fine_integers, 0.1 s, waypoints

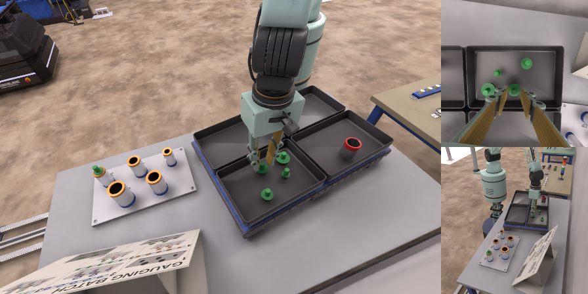R -437 -595 145, 0 0 -100, -100 0 0, 39. Base. Camera -647 -920 666, 16 62 -77, 94 -32 -7
-43702,-59497,14480,-22223,22166,39,3882,0,0,0

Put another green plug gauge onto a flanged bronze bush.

-43718,-59527,12907,-22182,22215,-78,3882,-45,1,-1
